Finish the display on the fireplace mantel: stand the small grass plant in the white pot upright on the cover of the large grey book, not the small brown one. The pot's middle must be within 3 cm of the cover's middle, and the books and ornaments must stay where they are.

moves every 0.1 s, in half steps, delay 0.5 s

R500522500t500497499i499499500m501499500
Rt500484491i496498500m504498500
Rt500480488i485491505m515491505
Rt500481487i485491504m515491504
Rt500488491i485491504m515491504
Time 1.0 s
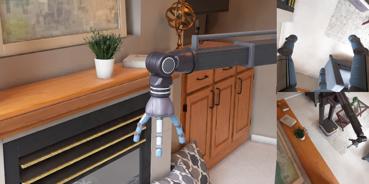C514 R517623581500600500583500445142t500418647i571541647m429541647e538564595

Ri485491502m515491502
Ri485491501m515491501
Ri485491500m513493500
Rt500499499i485491499m510495499
Ri485492498m507496498
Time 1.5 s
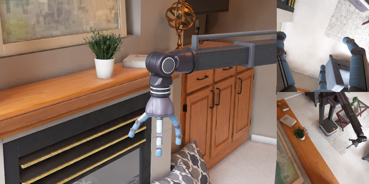C514 R517623581500600500583500445141t500397634i557533651m443533651e538564595

Rt500499499i488494498m506497498
Rt500499499i491495497m505497498
Ri494497497m505497497
Ri495497497m505497498
Rm504498498
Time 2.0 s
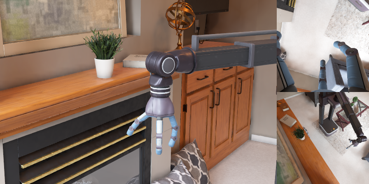C514 R517623581500600500583500445112t500392630i535520651m462522651e538564595

R496522511498502501500
R492520526497506504500
R486520553494512510500
R478520579491516513500
R471518601488520517500
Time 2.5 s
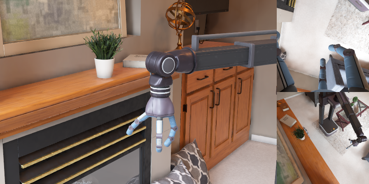C514 R517623581500600500583500445097t500391629i522513647m470517648e538564595

R466516614487524519500
R465514621488526521500
R464512624488526521500
R465510626489526523500
R464508624487528524500
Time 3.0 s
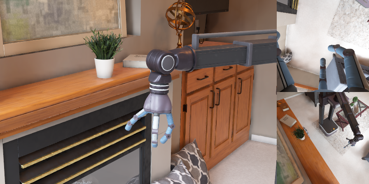C514 R514623591494600496579502439095t500391629i521512647m472517647e539564604

R467504625487528524500
R466502623487528524500
R469500624489526523500
R469500624490526525500
R470498623490526525500
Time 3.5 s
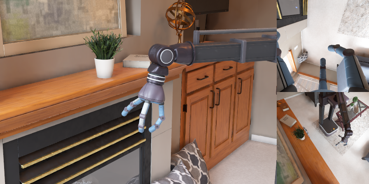C514 R506621619476597489564508424095t500391629i521512647m472517647e543564632

R474494621490528525500
R477492622492528524500
R479490621492526526500
R479490623492526526500
R481488622492526526500
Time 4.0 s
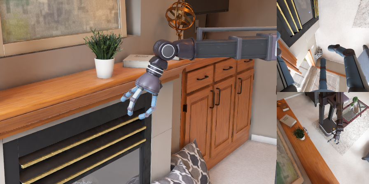C514 R498616647456589487545510411095t500391629i521512647m472517647e548564659

R484486623492526526500
R487486621492524526500
R489484621492524526500
R491482620494524525500
R494480621495524527500
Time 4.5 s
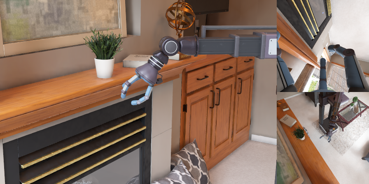C514 R493610673440579492526510404095t500391629i521512647m472517647e555564681

R496480622495524527500
R497480619495522527500
R498480616496522524500
R498482607498520523500
R499484594499518521500
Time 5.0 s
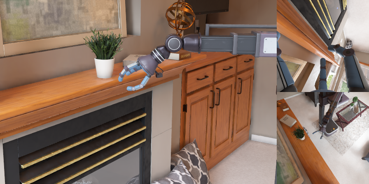C514 R490602701425566500505507400095t500391629i521512647m472517647e561564700

R497490577498514519500
R494498561498512514500
R492506539500508509500
hold
hold
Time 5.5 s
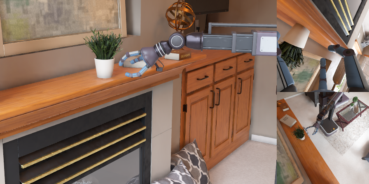C514 R489592730414549513486502401095t500391629i521512647m472517647e566564717

R499518498
hold
hold
R500526500e500508500
R500540500e501520502
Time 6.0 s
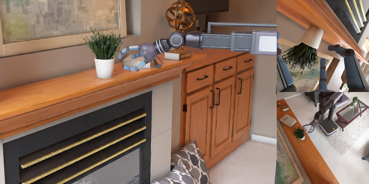C514 R488588741412543519479500402095t500391629i521512647m472517647e567564724

R500556500e501536502
R499566498e500546500
R501562497e502544499
R501548497e502530499
hold
hold
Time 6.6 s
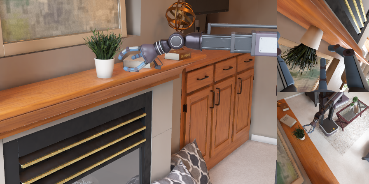C514 R488589741412543519479500402095t500391629i521512647m472517647e567565724

hold
R488520503
R476520505
R454520511
R440520513
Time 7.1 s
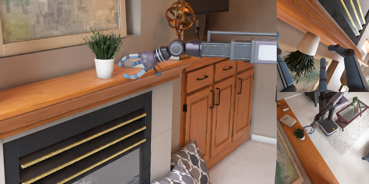C514 R488596741411543519479500402095t500391629i521512647m472517647e567573724

R429520514
R429518514
R439518512
R449518509
R460520510
R468520511
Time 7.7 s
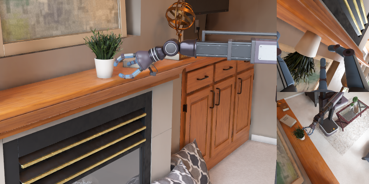C514 R483596742412543519479500402095t500391629i521512647m472517647e560573726

R477520511
R483518510501502502500
R490518507
hold
hold
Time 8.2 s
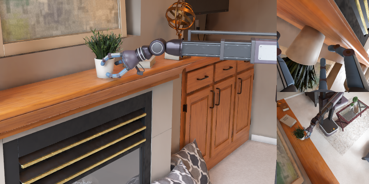C514 R468596746412543519479500402095t500391629i521512647m472517647e547573729

hold
Rt500511509i495497501m506496500
Rt500514511m504497502
Rt500514510m504497501
Rt500515509i495497501m505497501
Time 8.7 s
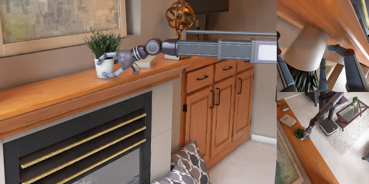C514 R464596748412542520478500402095t500391629i521512647m472517647e543573730

Rt500515508i495497501m505497501
Rt500518507i495497500m505497500
Rt500519506i493496498m506496499
Rt500519506i492493497m507494499
Rt500519505i493492497
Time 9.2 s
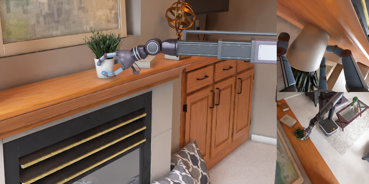C514 R464596748412542520478500402080t500404639i517510648m476514648e543573730

Rt500520505i494491497m506492498
hold
Ri495489496m506490497
hold
R499520498
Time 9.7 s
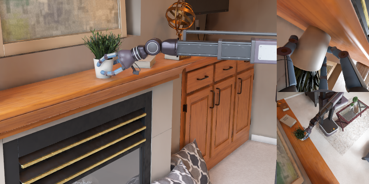C514 R464596748412542520478500402067t500421647i513512650m479516651e543573731

R499510498e500490500
R499494498e500474500
R499476498e501458502
R502470499e501452502
R504478498500500500500e503460501
R502496499
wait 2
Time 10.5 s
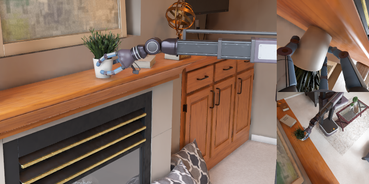C514 R464595748412542520478500402066t500424648i513514650m479518651e543571730

hold
hold
R509518509
R516518523501504502500
R528514544501506502500
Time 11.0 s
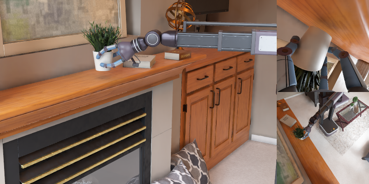C514 R464587748412543519478500402066t500424648i514514650m479518651e543564731

R538512561502510504500
R550508580503512505500
R556504593503514507500
R559500600504514509500
R558498603505516511500
R556500602504516509500
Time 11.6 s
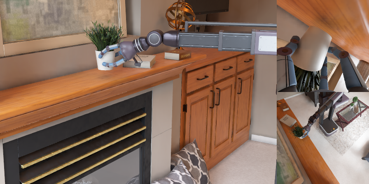C514 R467587754412542522476500403066t500424648i514514650m479518651e545564733

R555502605504516509500
R551508606503516505500
R550512609502516504500
R548516608501516502500
R546518609501516502500
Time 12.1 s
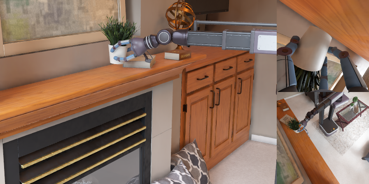C514 R478584773412537531467500406066t500424648i514514650m479518651e556564745

R544518610502516499500
R542520611502516499500
R538524602501514497500
R534528588498514496500
R527532569497510495500
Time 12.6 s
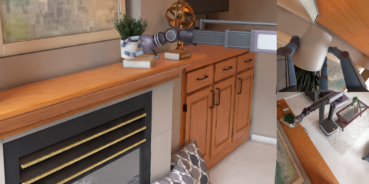C514 R491581800416533543455500411066t500424648i514514650m479518651e565564761

R522534556497508493500
R515536540497506493500
R511536528497506493500
R506534517497504493500
R503532507497502495500
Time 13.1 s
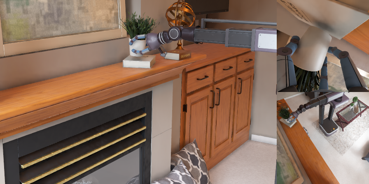C514 R499582822421534551446500416066t500424648i514514650m479518651e569564777

R503526501498500496500
hold
hold
hold
hold
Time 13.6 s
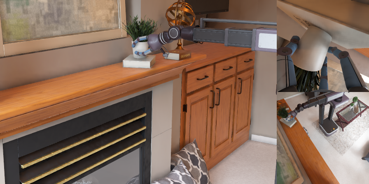C514 R503587832426541553442500419066t500424648i514514650m479518651e569564784

R499520498t500494498i505503499m493504500
Rt500485493
Rt500484493i505501499m494502499
R500520500t500485492i506500499m494501498
Rt500485491i506499499m494500498
Rt500486490i506500499m494500498
Rt500489493i506501499m494500498
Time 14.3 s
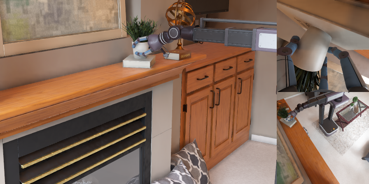C514 R503587832426542553442500419067t500424648i513514650m479518651e569564784

Rt500493495i506502499
Rt500495496i505502499m498500499
Rt500494495
hold
Rt500496496
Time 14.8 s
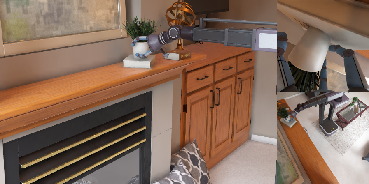C514 R503587832426542553442500419096t500397634i522515648m468521649e569564785

Rt500497496
R500520496t500497497
R499520489t500497497
R499520479500498500500t500498498
R513518467501496502500
